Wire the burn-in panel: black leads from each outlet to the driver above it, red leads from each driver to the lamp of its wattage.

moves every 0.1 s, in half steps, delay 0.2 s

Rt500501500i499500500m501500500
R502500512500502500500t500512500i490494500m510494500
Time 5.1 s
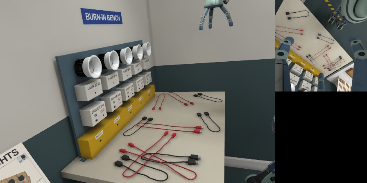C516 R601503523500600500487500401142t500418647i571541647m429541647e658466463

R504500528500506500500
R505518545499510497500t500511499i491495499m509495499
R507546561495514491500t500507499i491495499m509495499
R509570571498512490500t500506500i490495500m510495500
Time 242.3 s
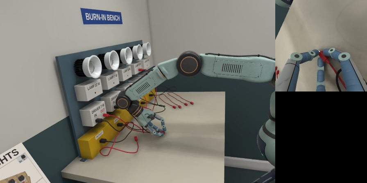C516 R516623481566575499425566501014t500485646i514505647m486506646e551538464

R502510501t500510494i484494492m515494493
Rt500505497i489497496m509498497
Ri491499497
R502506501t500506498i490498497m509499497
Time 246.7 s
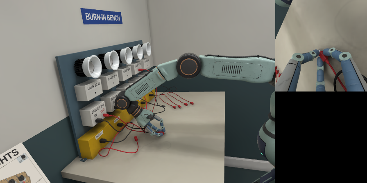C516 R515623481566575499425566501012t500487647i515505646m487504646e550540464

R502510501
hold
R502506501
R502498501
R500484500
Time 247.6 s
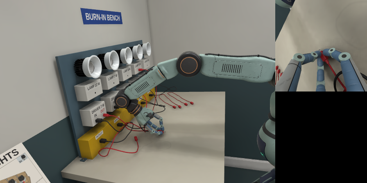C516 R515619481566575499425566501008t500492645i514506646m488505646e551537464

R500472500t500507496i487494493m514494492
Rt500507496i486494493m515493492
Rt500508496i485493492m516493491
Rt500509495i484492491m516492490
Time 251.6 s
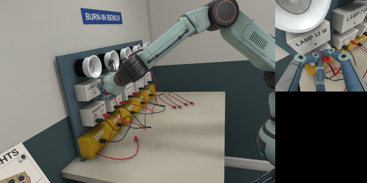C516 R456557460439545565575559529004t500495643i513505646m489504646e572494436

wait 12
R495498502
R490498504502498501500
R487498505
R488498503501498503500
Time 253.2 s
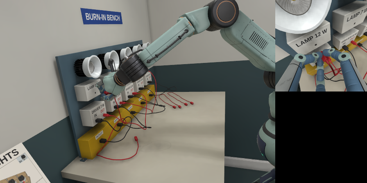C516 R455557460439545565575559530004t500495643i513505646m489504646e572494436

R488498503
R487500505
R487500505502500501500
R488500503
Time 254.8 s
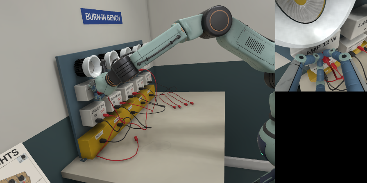C516 R447556464438543565574560531002t500498642i513506645m489503645e566500437

R492504508
R498504504
R504502500t500509494i479489486m521490486
R504502500t500503498i492496496m508497496
Rt500499500i501501500m500501500
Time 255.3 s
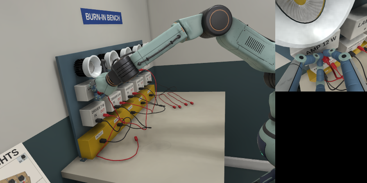C516 R447556464437543565574560532002t500498642i513506645m489502645e566500437

Rt500498500i503502500m498502500
Rt500498500i502502500m498502500
hold
hold
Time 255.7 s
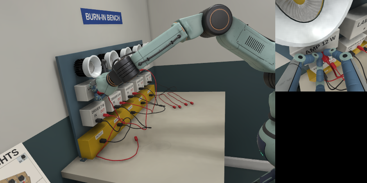C516 R447556464437543565574560532008t500495642i515507646m487503646e567499437

hold
Rt500491501i504503500m496503500
R503498497t500485502i505504500m496505500
R509496493t500486503i503503501m496505501
R516492487t500488504m497504501
R523490482t500491504
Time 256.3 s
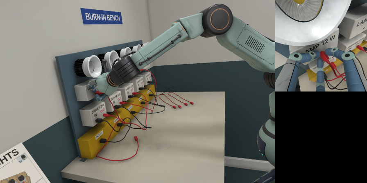C516 R448556463437543565574560532020t500486643i519510646m483507645e567499437

R532488475t500497501
R541488470498502499500m500501500
R552496470491508501500t500506498i493496497m507497497
R559510469483516504500t500503500i498499500m501500500
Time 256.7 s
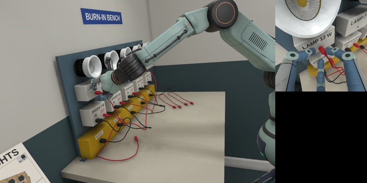C516 R454554458437543565573560532029t500476647i520511647m481510646e571495436

R554534471474532511500t500507498i490495496m509495496
R545554476467548516500t500500501i501501501m498501502
R535564478466556518500t500505498i493496497m506496497
R528566479470558520500t500498501i504502502m496503502
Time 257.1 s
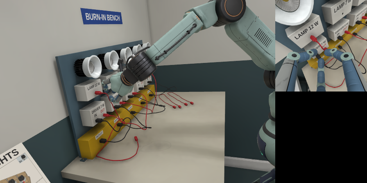C516 R466559452446549568573568509017t500482645i514508645m487508644e575490433

R526568480472560521500t500498501
R523570482475560522500
R520572484477562523500
R519574486480562522500
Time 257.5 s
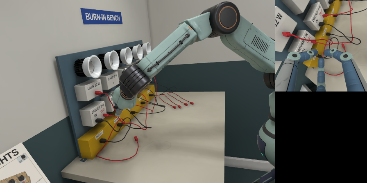C516 R473573448469558575554576464021t500481646i515509646m485509646e568499428

R519578486482564521500
R519580486488562519500
R516580487490556518500i501500500
R513576490492548514500
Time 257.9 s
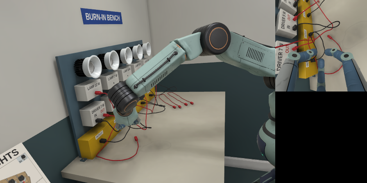C516 R478590444494566575516575436023t500480647i517510646m483510646e559514423

R511568494495534507500
R508556497498520504500
R503540497499510502500
R501526498
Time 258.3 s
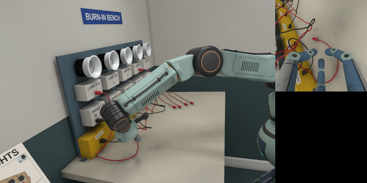C516 R481606442512569571488572432024t500480647i517510646m483510646e552531422

R500512500501500498500
hold
R500500500
hold
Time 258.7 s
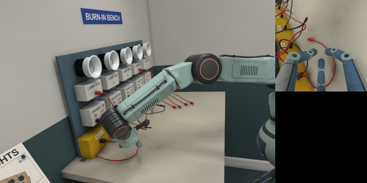C516 R482611442514569571486572432024t500480647i517510646m483510646e550537421

R501500503
R505510519
R511520540
R514524549
R513522547
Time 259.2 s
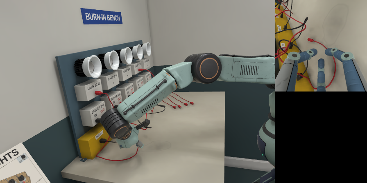C516 R482612444514569571487572432024t500480647i517510646m483510646e550536422

R506526526
R503530508
R500524500
R500514500
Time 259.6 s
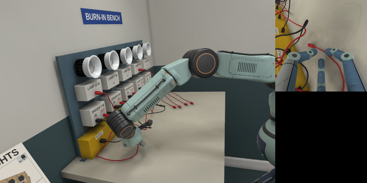C516 R485617453514569571487572432024t500480647i517510646m483510646e550533427

hold
hold
hold
R500502500
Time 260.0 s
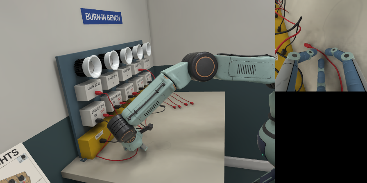C516 R485621453514569571487572432024t500480647i517510646m483510646e550535427

R500504500
R500508500
R500508500
R500508500
R500508500m499500501
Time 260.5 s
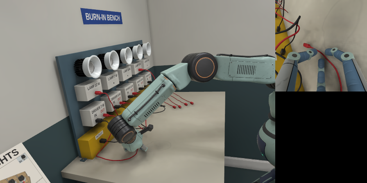C516 R485622453514569571487572432024t500480647i517510646m483510646e550536427

R500500500
Ri500503501m499502501
Ri500502501m499502501
hold
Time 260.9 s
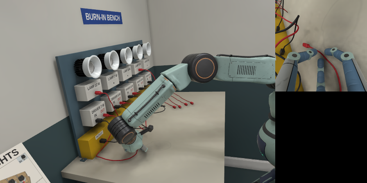C516 R485622453514569571487572432023t500480647i517508646m483508646e549536427

hold
Rm499502501
Rt500505500i496498500m504499500
R498502499m504498500
R498506499497500501500t500505500i496498500m505498500
R498506499t500505500i496498500m505498500
R500506500500500500500t500505500i496499500m504499500
R500508500t500505500i496499500m505499500
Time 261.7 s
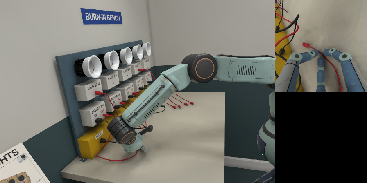C516 R485622452514569571487572432016t500484647i514507646m486507647e549536427

R500508500t500505500i496499501m504499501
R500508500t500505500i496500501m504500501
R500508500t500505500i496500501m504500501
Rt500506499i495500500m505500500
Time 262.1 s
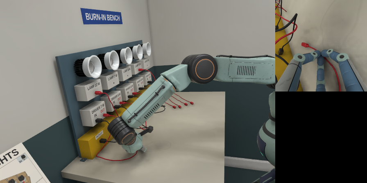C516 R484623452514570570486572432003t500490647i509503646m492503646e549537427

Rt500508499i494500500m506500500
R501508503t500509498i494500500m506499500
Ri493499499m507499499
R505508498t500509495i493499497m507499497
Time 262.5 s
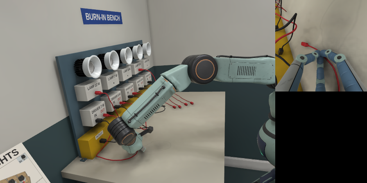C516 R484623452514569571486572432000t500491649i507501647m493501647e549538426

R513506490t500515493i487496493m513496493
R521506481t500520490i482493489m519493488
R526504470t500522488i480491487m521491486
R532504461m521491486
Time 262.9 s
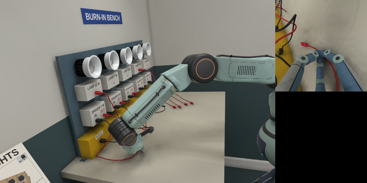C516 R485623451514569571486572432000t500491650i506500648m494500648e550536426

R537502455
R539502454
R539504454
R539504454
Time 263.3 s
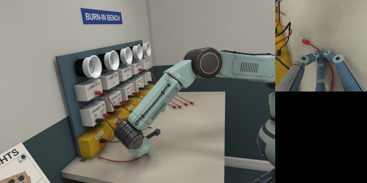C516 R491623445513569571486572432000t500492650i505501647m494501648e552531422

R537502455
R537502453
R535502458t500520489i481491487
R522496474t500512492i489495491m512495491
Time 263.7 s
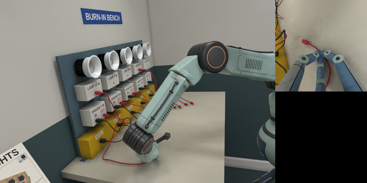C516 R500623433513569571486572432000t500492649i505501648m494501648e555527417

R508492492t500496497i503503497m498503497
R501490498t500487498i511507499m489508498
R500488500i513508500m488508499
R500478500t500491500
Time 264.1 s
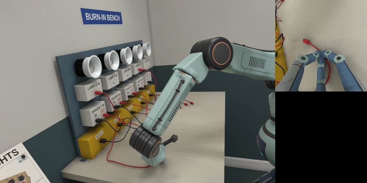C516 R504622428514570570486572432000t500492648i506503646m494503647e556524414

R500464500i505503501m495503501
R500452500
R500452500
R502472501
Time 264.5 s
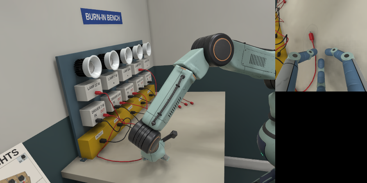C516 R504617428514570570486572432024t500480647i518510646m483510646e558521415

hold
R500500500
hold
R500500504500504500500t500498500i502501500m498501500
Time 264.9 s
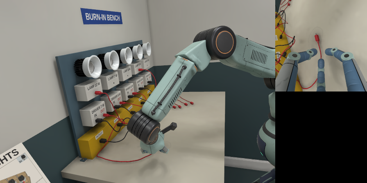C516 R505611428514570570486572432025t500480647i518510647m482510647e559517415

R504504521500518500500
R506510537500532500500
R506512546500538500500
R508510547500538500500
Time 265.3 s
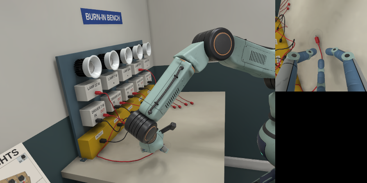C516 R505611431520570569480572433028t500478647i519511647m481511647e558518417

R508510547500538500500
R508510547500538500500
R508510547501538498500
R509512545501534498500
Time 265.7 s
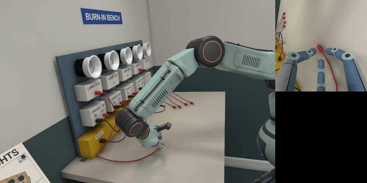C516 R508613440537570561464572440029t500478647i520511647m480511647e554523424

R507520535500520500500
R506528522
R503526508
R499518502
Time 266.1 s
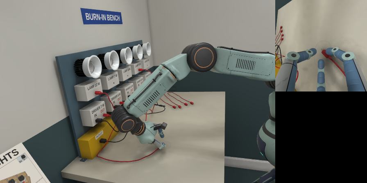C516 R510617449551570551451572451029t500478647i520511647m480511647e551528432

R499512502
R500510500t500506500i495497500m504498500
R500508500
R500506500t500506500i495497500m504498500
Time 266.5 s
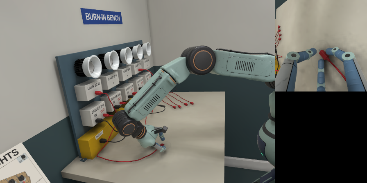C516 R510621450551570551451572451029t500478647i520511647m480511647e550531432

R500506500t500506500i495497500m504498500
R500506500t500506500i495498500m504498500
R500508500i495498500m504499501
R500508500t500503498i495499498m504500499
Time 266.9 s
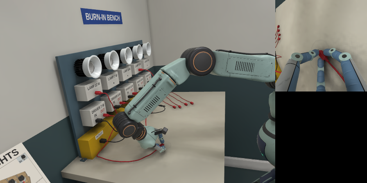C516 R510622450551570551451572451015t500486647i514506647m485507646e550532432

R502510501t500511493i485494491m514495492
R502512501t500519488i476490483m523490484
Rt500520488i475490483m524491484
Rt500522486i473489481m526490482
